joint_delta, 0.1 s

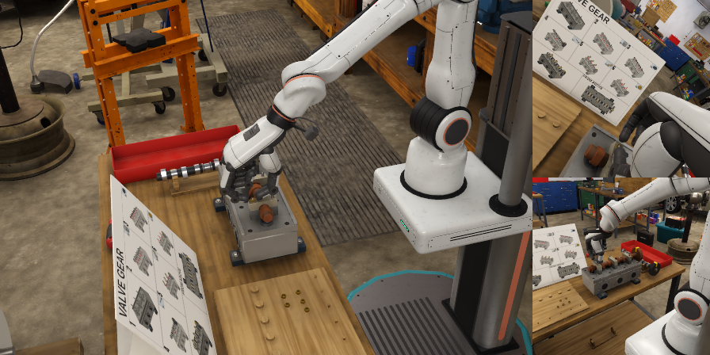R joints -10 -7 126 -24 30 17, 562 86 152, -1 0 -100, 100 -4 -1, 2, tips 25 50 155, 26 84 157, 9 62 105, -14 57 94, -30 56 84. Torso joints 472. Base. Camera 758 1172 958, -17 -81 -56, -97 24 -5

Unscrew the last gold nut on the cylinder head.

R460507494327561734499t500500500i500499500m500500500r500500500l500500500 B500500500
